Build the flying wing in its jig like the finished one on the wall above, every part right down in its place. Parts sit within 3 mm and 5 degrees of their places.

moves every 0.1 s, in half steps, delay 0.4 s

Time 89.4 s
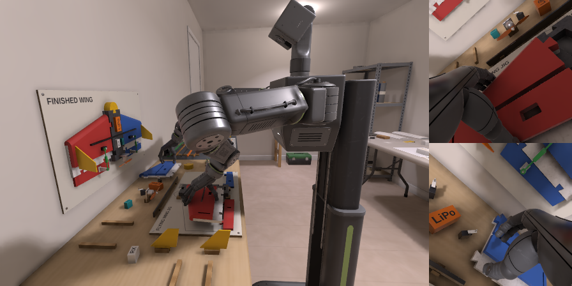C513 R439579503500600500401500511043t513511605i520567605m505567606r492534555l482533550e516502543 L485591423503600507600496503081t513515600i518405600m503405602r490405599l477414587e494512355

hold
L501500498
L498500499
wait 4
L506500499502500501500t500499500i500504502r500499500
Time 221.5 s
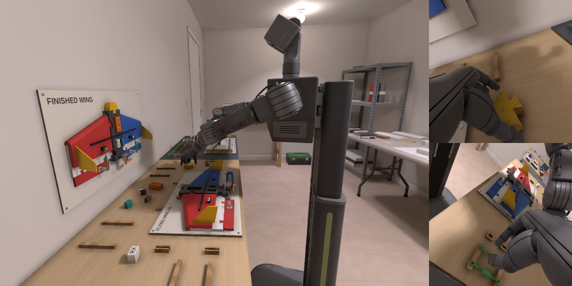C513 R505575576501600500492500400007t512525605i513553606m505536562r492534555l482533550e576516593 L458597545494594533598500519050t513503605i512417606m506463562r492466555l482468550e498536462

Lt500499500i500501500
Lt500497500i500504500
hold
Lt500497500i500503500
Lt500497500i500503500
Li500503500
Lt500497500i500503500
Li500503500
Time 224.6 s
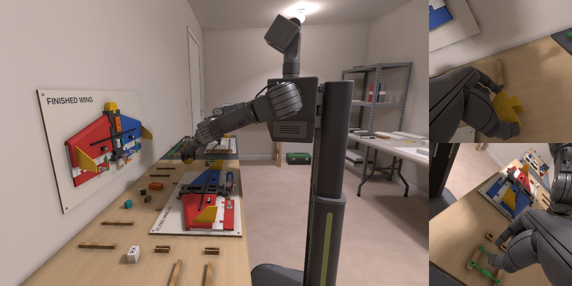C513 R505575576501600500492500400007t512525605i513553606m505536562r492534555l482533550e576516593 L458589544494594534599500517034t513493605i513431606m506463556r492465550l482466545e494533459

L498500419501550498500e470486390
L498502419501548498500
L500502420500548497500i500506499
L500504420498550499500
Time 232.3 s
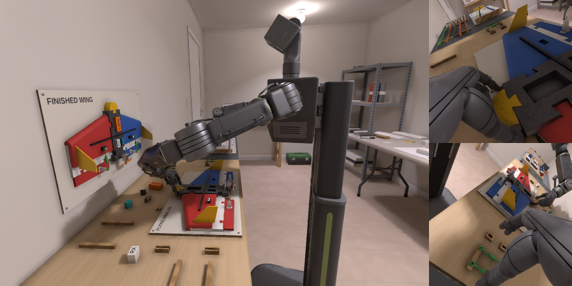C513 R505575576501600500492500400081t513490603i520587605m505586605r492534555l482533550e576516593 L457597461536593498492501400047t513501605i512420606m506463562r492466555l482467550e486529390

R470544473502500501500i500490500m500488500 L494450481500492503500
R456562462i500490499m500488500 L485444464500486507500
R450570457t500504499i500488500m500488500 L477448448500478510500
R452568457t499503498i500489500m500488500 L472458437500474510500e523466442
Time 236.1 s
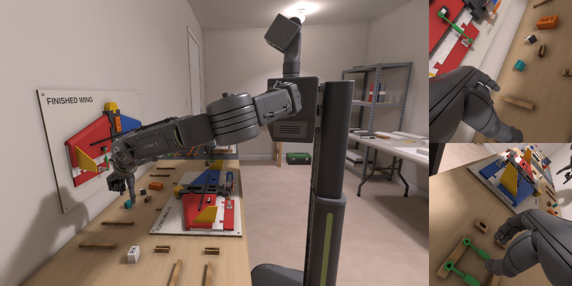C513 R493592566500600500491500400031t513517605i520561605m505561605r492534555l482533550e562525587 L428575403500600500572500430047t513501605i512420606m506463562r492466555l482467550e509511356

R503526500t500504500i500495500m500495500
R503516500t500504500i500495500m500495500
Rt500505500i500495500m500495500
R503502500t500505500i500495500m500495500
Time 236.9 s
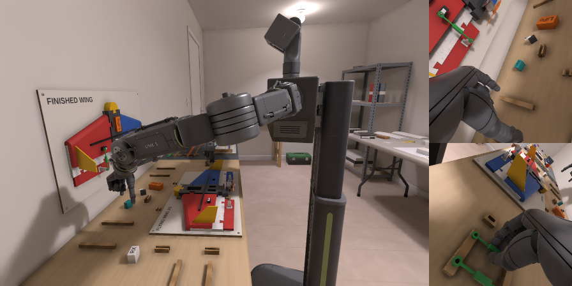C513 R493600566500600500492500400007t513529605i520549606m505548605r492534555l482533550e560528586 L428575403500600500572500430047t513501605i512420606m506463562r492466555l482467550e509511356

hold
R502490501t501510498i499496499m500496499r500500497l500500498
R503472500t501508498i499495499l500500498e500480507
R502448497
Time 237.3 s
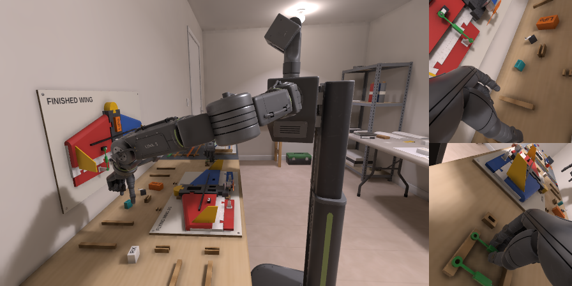C513 R493600566500600500492500400005t513528605i520546606m505546606r492534555l482533550e560528586 L428575403500600500572500430047t513501605i512420606m506463562r492466555l482467550e509511356

R503422490i499494498m499495498r500500498l500500498
R503408472
R504406448
R507420420
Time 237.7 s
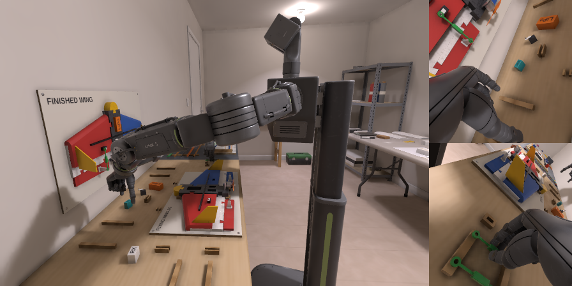C513 R493598566500600500492500400004t513530605i520547606m506547606r492534552l482533547e561528586 L428575403500600500572500430047t513501605i512420606m506463562r492466555l482467550e509511356

R509440392r500501499l500501499
R510460373e482486497
R510478363498498499500
R510488360
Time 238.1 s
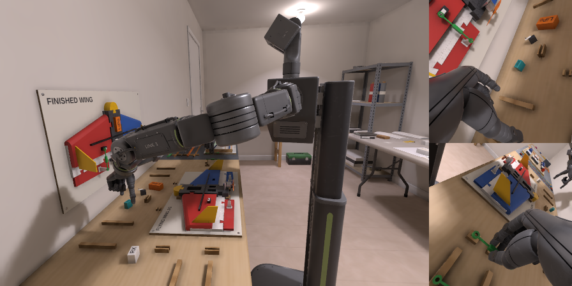C513 R493583561500600501492501400004t513530605i520546606m505546606r492534551l482533546e563521589 L428575403500600500572500430047t513501605i512420606m506463562r492466555l482467550e509511356

R510494357
R510496357
R511498356e437504468
R511498358
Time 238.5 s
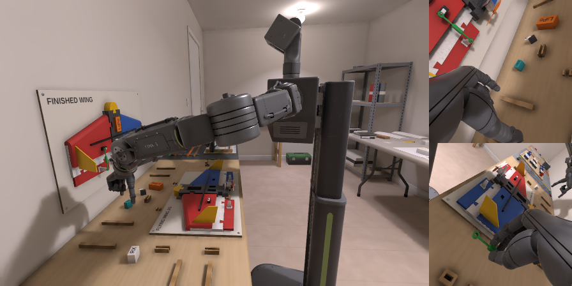C513 R494577543500600501492501400004t513530605i520546606m505546606r492535550l482534545e562518589 L428575403500600500572500430047t513501605i512420606m506463562r492466555l482467550e509511356

R511496358
R511496358
R511496358
R511496358e418506426
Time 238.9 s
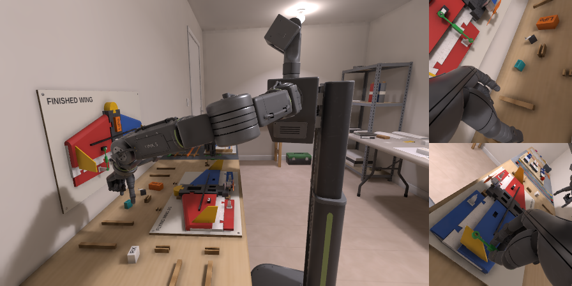C513 R495576520500600501493501400004t513530605i520546606m505546606r492535550l482534545e554520585 L428575403500600500572500430047t513501605i512420606m506463562r492466555l482467550e509511356

R511496358499498502500e418502419
R511496358e420502410
R511496358e424506401
R508496359e429506392
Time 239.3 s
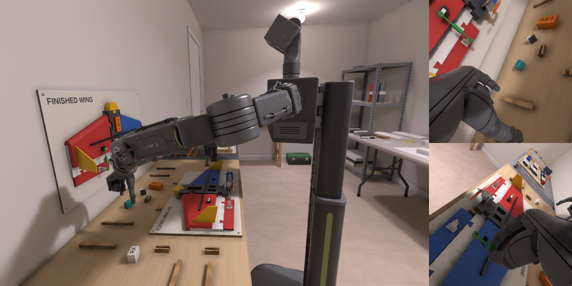C513 R497576493501600501493501400004t513530605i520546606m505546606r492535550l482534545e541520577 L428575403500600500572500430047t513501605i512420606m506463562r492466555l482467550e509512356

R510496360e437506388
R510498360e445508384
R512498361e453506380
R510506367e467526380
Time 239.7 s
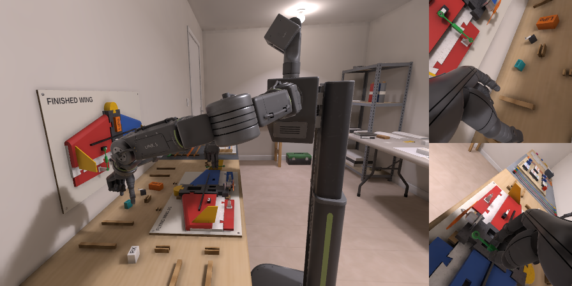C513 R498575470500600501494501400004t513530605i520546606m505546606r492535550l482534545e528521562 L428575403500600500572500430047t513501605i512420606m506463562r492466555l482467550e509511356

R509514374e486558382
R509530392e506586395
R508546413e520594410
R504554441499500502500e525580434
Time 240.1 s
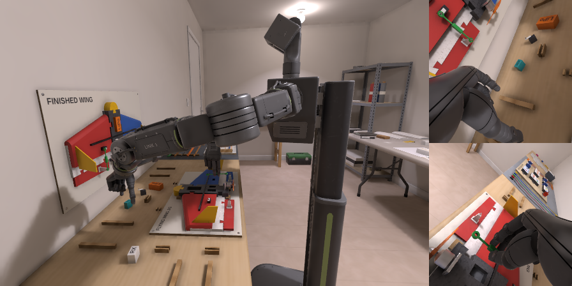C513 R500575446501600501494501400004t513530605i520546606m505546606r492535550l482534545e518522543 L428575403500600500572500430047t513501605i512420606m506463562r492466555l482467550e509511356

R502554467e528568456
R502540487e524552475
R502524497
hold
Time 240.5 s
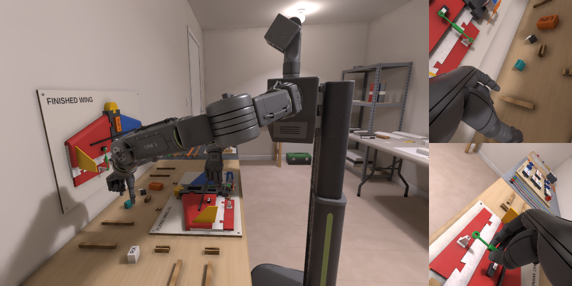C513 R501581429501600501494501400004t513530605i520546606m505546606r492535550l482534545e517532525 L428575402500600500572500430047t513501605i512420606m506463562r492466555l482467550e509511356

hold
hold
hold
R503500502499500502500
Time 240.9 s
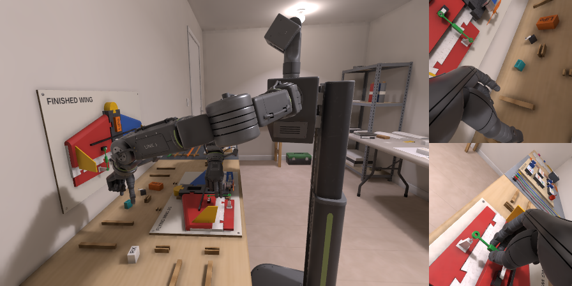C513 R501587425500600500494500400004t513530605i520546606m505546606r492535550l482534545e521542520 L428575403500600500572500430047t513501605i512420606m506463562r492466555l482467550e509511356

R502500504498498503500
R502500504496498505500
R502500504496498505500
R503500502496498505500
R503502502496498505500
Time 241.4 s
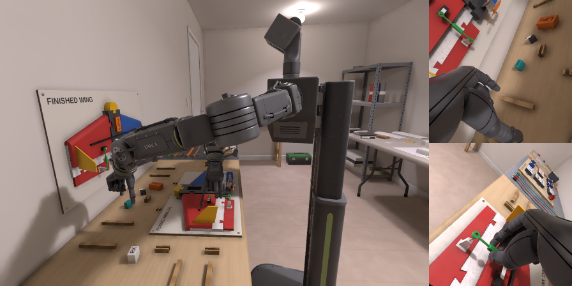C513 R501587425500600500494500400004t513530605i520546606m505546606r492535550l482534545e521542520 L428575403500600500572500430047t513501605i512420606m506463562r492466555l482467550e509511356

R503506502
R503512502
R503516502
R503516502
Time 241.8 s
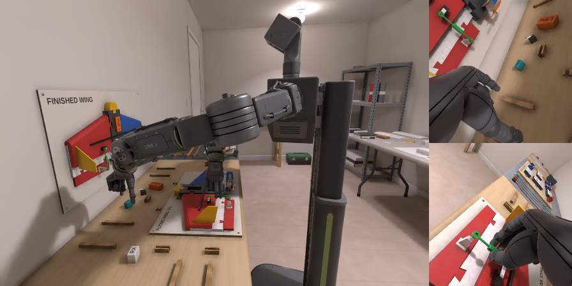C513 R501587426497600498495498400004t513530605i520546606m505546606r492535550l482534545e522543521 L428575403500600500572500430047t513501605i512420606m506463562r492466555l482467550e509511356

hold
R503504500
hold
hold
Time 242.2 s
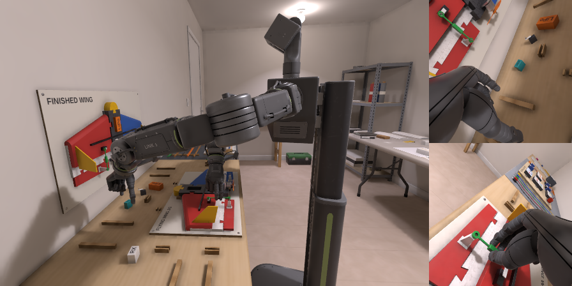C513 R501590426496600497496497400004t513530605i520546606m505546606r492535550l482534545e522544522 L428575403500600500572500430047t513501605i512420606m506463562r492466555l482467550e509511356

hold
R502500501t501506499i499496499m500496498
Rt500502499i500499499m500499499
Rt500499500i500501500m500501500
R503500502t500499500i500502500m500502500
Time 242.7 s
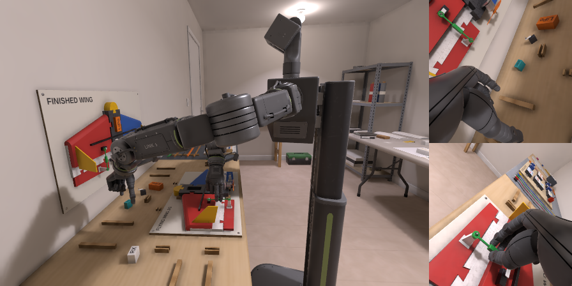C513 R501591426496600497496497400004t513530605i520546606m505546606r492535550l482534545e523545522 L428575403500600500572500430047t513501605i512420606m506463562r492466555l482467550e509511356

Rt500498500i500502500m500502500
Rt500498500i500503500m500503500
Rt500495500i500507500m500507500r500500501l500500501
Rt500497500r500500502l500499502
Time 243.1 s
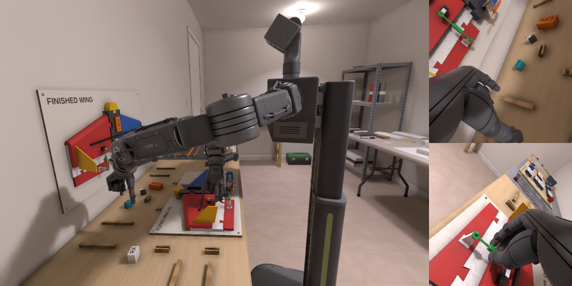C513 R501591426496600497496497400005t513529605i520546606m505546606r492535550l482534545e523545521 L428575403500600500572500430047t513501605i512420606m506463562r492466555l482467550e509511356

Rl500499503
Ri500501499
Rm500500499r500500502l501499502 Li501500500m500500501
Rl501499502 Lt500502500i502498500m499500509
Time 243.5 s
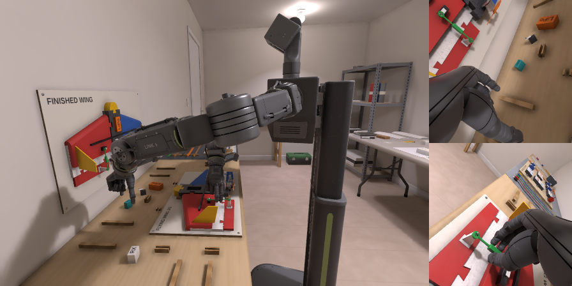C513 R501591426496600497496497400012t513526605i520550606m505550606r492535550l482534545e523545522 L428575403500600500572500430047t513501605i512420606m506463562r492466555l482467550e509511356

Rl500500501 Lt500505500i505494500m498491527
Rr499500502l500500501 Lt500508499i506492499m499466540
Rl500500501 Lt500507499i506494499m500455534
Lm501457517
Lm502474503
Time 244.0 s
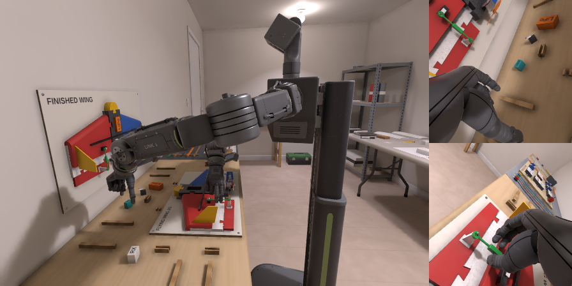C513 R501591426496600497496497400018t513524605i520554605m505554605r492534553l482533548e523545522 L428575403500600500572500430047t513502605i513419606m505464564r492466555l482467550e509511356

Rr500499501 Li500499500m501487499
hold
R502492501 L500500507t500496501i500505501m500506500
R502476501 L495504516500494500500t500490501i500510501m500512500
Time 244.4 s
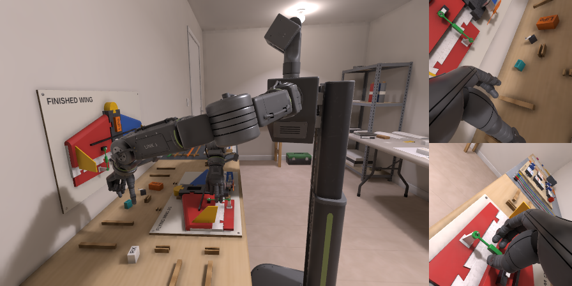C513 R501591426496600497496497400018t513524605i520554605m505554605r491534555l482533550e523545522 L428575403500600500572500430080t513510603i520412605m504423606r492466555l482467550e509511356

R503456510 L486512535502488501500t500485501i500511500m500512500
R501438528 L477522558502478501500t500487500m500512500
R501436556 L468530579499472502500t500489500i500508499m500512500
R499446582 L461536596499466502500t500494500i500511500m500511500
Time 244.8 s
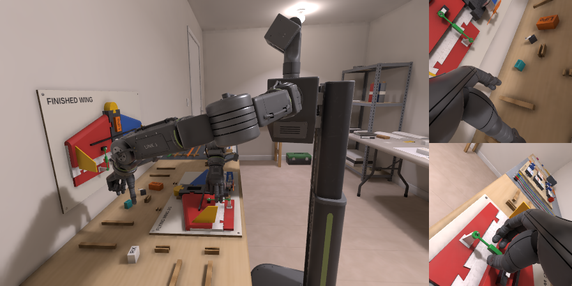C513 R501591426496600497496497400018t513524605i520554605m505554605r491534555l482533550e523545522 L428575403500600500572500430081t513510604i520413605m505412605r492466555l482467550e509511356

R498462599 L458538603499462502500t500494500i500506500m500505500e432518571
R498476609501502498500 L455540606500462503500t500495500i500505500m500503500
R498488616 L456536602500462503500i500503500
R498494623 L462532591500466503500i500502500m500503500
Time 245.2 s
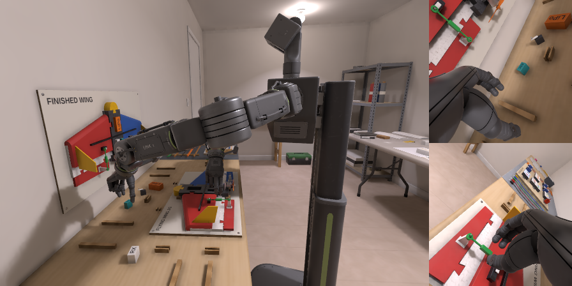C513 R500582429496600497495497400018t513524605i520554605m505554605r491533555l482533550e521541526 L424579410501600500578500438055t513494605i520425605m505428605r492466555l482467550e504513361

R499496632 L469526574500472503500t499500500m500501500
R497498638501500498500e551480608 L479520554500480503500t500497500i500501500m500502500
R497498640 L488512536500486503500t500499500m500499500
R497498640502502497500 L496506519
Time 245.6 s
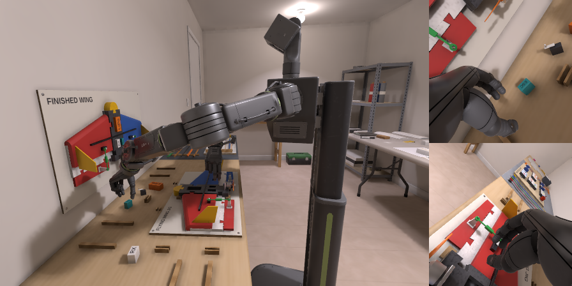C513 R500578446496600497495497400018t513524605i520554605m505554605r491533555l482533550e524539541 L417585427500600500590500456041t513488605i520433605m505434605r492466555l482467550e493517373

R497498640 Lm500499500
R497498640
R496498642 L502498501500500500500
R496498642
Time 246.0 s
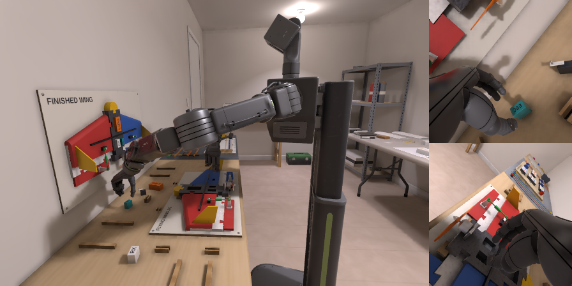C513 R499577465496600497494497400018t513524605i520554605m505554605r491533555l482533550e532537559 L412589437500600500595500467038t513486605i520435605m505436605r492466555l482467550e488520382

R496498642501502498500
R497498640
R497498640e560474543
R496498639502500497500
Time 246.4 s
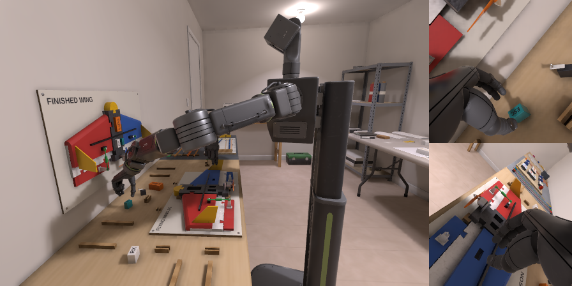C513 R498577491497600498494498400018t513524605i520554605m505554605r491533555l482533550e544534574 L412590438499600500595501470038t513486605i520435605m505435605r492466555l482467550e487521383

R496496639
R497496638
R497496638501502498500
R497496638e530474517
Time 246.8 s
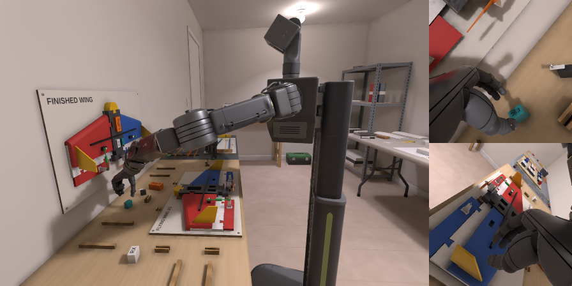C513 R497576514498600498493498400018t513524605i520554605m505554605r491533555l482533550e556530583 L411590438499600500595501470038t513486605i520435605m505435605r492466555l482467550e487521383

R497498638e516464515
R497498638e505450514
R496496632503502500500e496452509
R498496623e491456506
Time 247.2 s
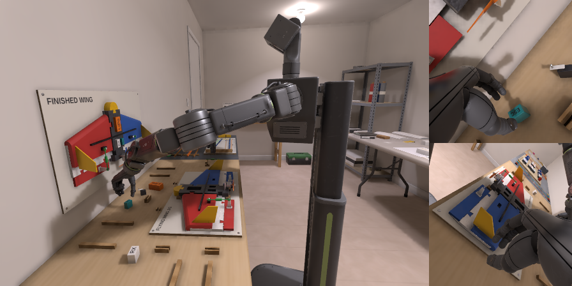C513 R496576535499600498493498400018t513524605i520554605m505554605r491533555l482533550e564527588 L411590438499600500595501470038t513486605i520435605m505435605r492466555l482467550e487521383

R498496603e482462501
R498496576e481472498
R498496549503500500500e482480497
R501498526
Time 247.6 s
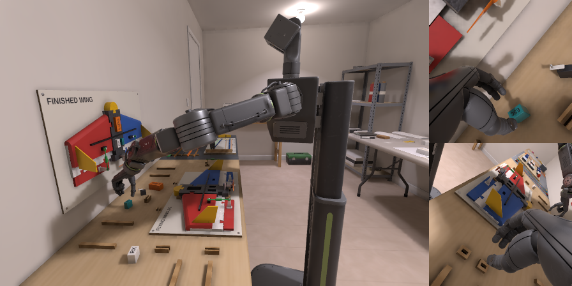C513 R495576560500600498492498400018t513524605i520554605m505554605r491533555l482533550e566520590 L411590438499600500595501470038t513486605i520435605m505435605r492466555l482467550e487521383

hold
hold
hold
hold
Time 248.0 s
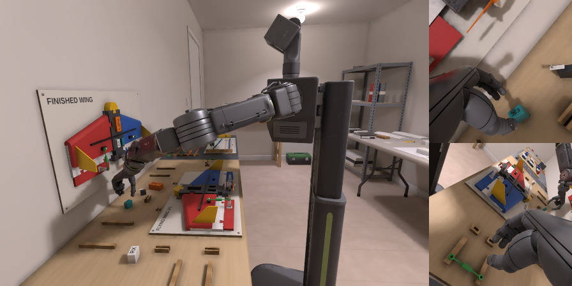C513 R494575575500600499491499400018t513524605i520554605m505554605r491533555l482533550e565515590 L411590438499600500595501470038t513486605i520435605m505435605r492466555l482467550e487521383

hold
hold
R502498497
L502498497
R502498497
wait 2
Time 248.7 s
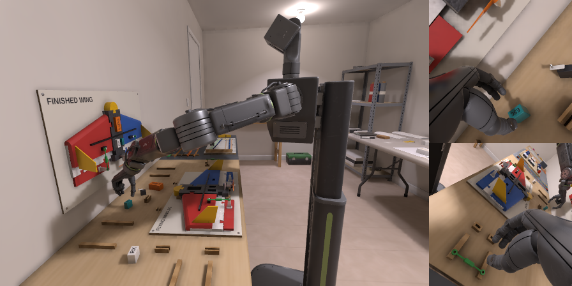C513 R494575576500600500491500400018t513524605i520554605m505554605r491533555l482533550e564514590 L411590438499600500595501470038t513486605i520435605m505435605r492466555l482467550e487521383

hold
L503508500500502500500t500495500i500505500m500505500
L502518501500504500500
L502530501500506500500t500495500i500505500m500505500
L502534501t500495500i500505500m500505500
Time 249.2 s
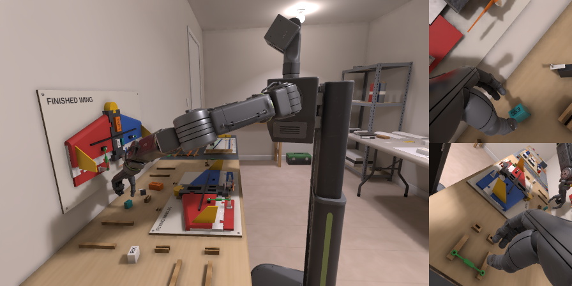C513 R494575576500600500491500400018t513524605i520554605m505554605r491533555l482533550e564514590 L411590438499600500595501470038t513486605i520435605m505435605r492466555l482467550e487521383

L503532500t500496500i500505500m500505500
L503526500t500496500i500505500m500505500
L503516500t500495500i500505500m500505500
Lt500495500i500505500m500505500
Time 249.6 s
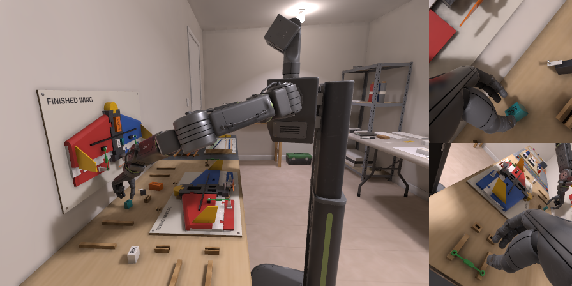C513 R494575576500600500491500400018t513524605i520554605m505554605r491533555l482533550e564514590 L411593438500600500595500467029t513481605i520440605m505440605r492466555l482467550e487522384

Lt500495500i500505500m500505500
Lt500495500i500505500m500505500
Lt500498499i500501499m500501499
Lt500493498i500503499m500502499r500500499l500500499
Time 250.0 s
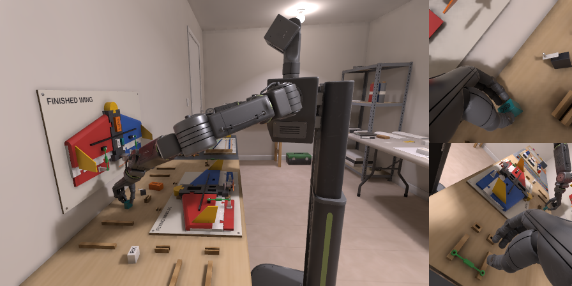C513 R494575576500600500491500400018t513524605i520554605m505554605r491533555l482533550e564514590 L411597438500600500594501467019t513477605i520446605m505445605r492466555l482467550e487524385

Lm500502498r500500497l500500498
Lt500492498m500504499
L503490500i499504499l501500498
L503476500r499500498l501500498
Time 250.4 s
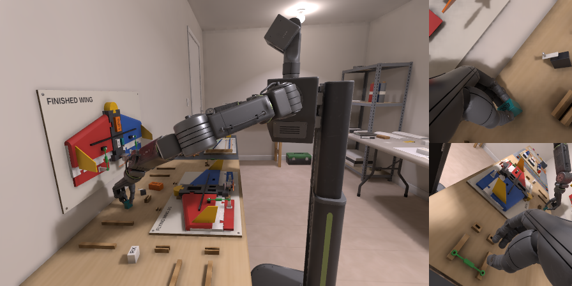C513 R494575576500600500491500400018t513524605i520554605m505554605r491533555l482533550e564514590 L411597438499600500594501467014t513475605i520449606m505449606r492466555l482467550e487524385

L503464500t501493498r499500498
L503460500
L510460500500502500500
L523462500500506500500
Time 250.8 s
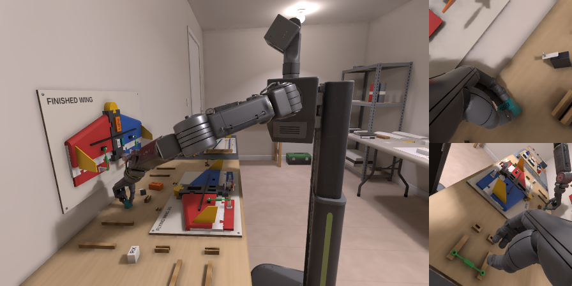C513 R494575576500600500491500400018t513524605i520554605m505554605r491533555l482533550e564514590 L411597438500600500594501467012t513474605i520449606m505449606r492466552l483467547e487524385

L544464505499514502500r500499499l500499499e514476468
L569468512499524504500e522478457
L585474516499532504500e524478455
L593482520501536506500
